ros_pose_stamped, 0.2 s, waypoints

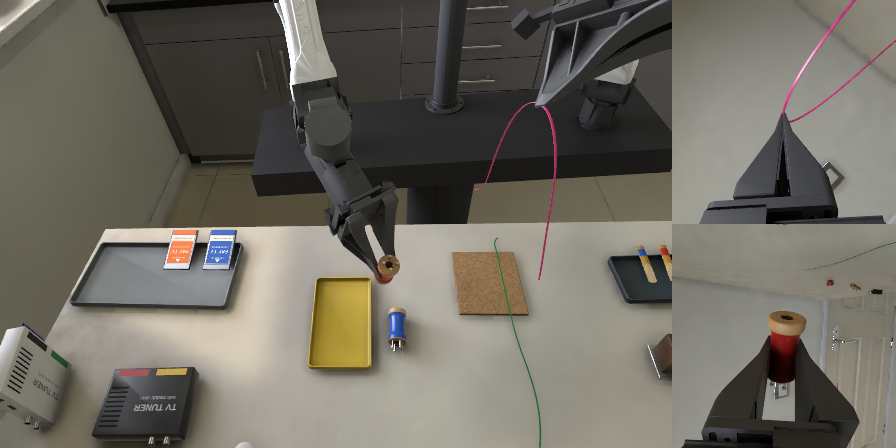R 491 -169 154, 78 45 -43, -48 88 4, 22. L 498 -14 422, 76 -51 -39, 4 65 -76, 0. Camera 870 -182 671, -67 -8 -74, -1 100 -10
right_pose: {position: {x: 0.4906, y: -0.1690, z: 0.1541}, orientation: {x: -0.198, y: 0.822, z: 0.150, w: 0.512}}
right_gripper: {position: 0.0222}
left_pose: {position: {x: 0.4980, y: -0.0143, z: 0.4217}, orientation: {x: -0.161, y: 0.819, z: -0.387, w: 0.391}}
left_gripper: {position: 0.0000}

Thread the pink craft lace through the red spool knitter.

right_pose: {position: {x: 0.4907, y: -0.1689, z: 0.1541}, orientation: {x: -0.198, y: 0.822, z: 0.150, w: 0.512}}
right_gripper: {position: 0.0122}
left_pose: {position: {x: 0.4980, y: -0.0143, z: 0.4217}, orientation: {x: -0.160, y: 0.820, z: -0.387, w: 0.390}}
